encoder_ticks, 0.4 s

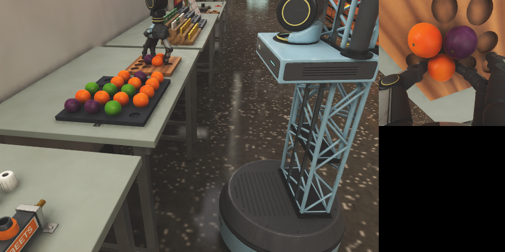R joints 32 45 -9 98 11 38 -7, 607 -433 864, 0 0 -100, 77 -64 0, 55, tips 0 -41 176, 30 97 176, 0 38 178, -30 95 176. Torso joints 518. Camera 448 1068 1318, 1 -86 -51, -100 0 -2
2411,2562,1946,3162,2169,2475,1970,55,0,-41,176,30,97,176,0,38,178,-30,95,176,518

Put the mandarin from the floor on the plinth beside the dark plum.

2410,2552,1944,3163,2167,2484,1971,70,0,-49,176,30,114,165,0,45,178,-30,115,165,518
